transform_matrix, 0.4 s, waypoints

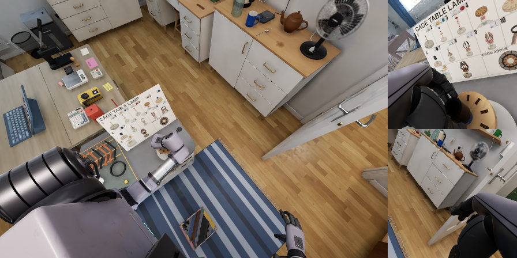R 388 -375 158, 21 12 -97, 91 34 24, 96, tips 15 -12 123, 26 106 124, 5 106 125, -16 106 122, -40 102 103. L 260 350 180, 1 -1 -100, 39 -92 1, 40, tips 15 -19 124, 23 -75 125, 5 -74 125, -11 -40 66, -27 -38 59. Base. Head 44 67. Camera 202 40 1008, 28 27 -92, 69 -72 0
right matrix: -0.358 0.910 0.207 0.388 0.933 0.340 0.118 -0.375 0.037 0.235 -0.971 0.158; gripper: 0.096; thumb: 0.015 -0.012 0.123; index: 0.026 0.106 0.124; middle: 0.005 0.106 0.125; ring: -0.016 0.106 0.122; little: -0.040 0.102 0.103
left matrix: 0.920 0.392 0.012 0.260 0.392 -0.920 -0.008 0.350 0.008 0.012 -1.000 0.180; gripper: 0.040; thumb: 0.015 -0.019 0.124; index: 0.023 -0.075 0.125; middle: 0.005 -0.074 0.125; ring: -0.011 -0.040 0.066; little: -0.027 -0.038 0.059
base: 0.000 0.000 0.000
head: 0.768 1.172

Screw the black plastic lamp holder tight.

right matrix: -0.359 0.910 0.206 0.387 0.933 0.340 0.119 -0.375 0.038 0.235 -0.971 0.157; index: 0.026 0.105 0.124
left matrix: 0.817 0.576 -0.002 0.260 0.576 -0.817 0.000 0.350 -0.002 -0.001 -1.000 0.182; gripper: 0.031; thumb: 0.016 -0.024 0.124; index: 0.023 -0.071 0.125; middle: 0.005 -0.069 0.125; ring: -0.012 -0.041 0.065
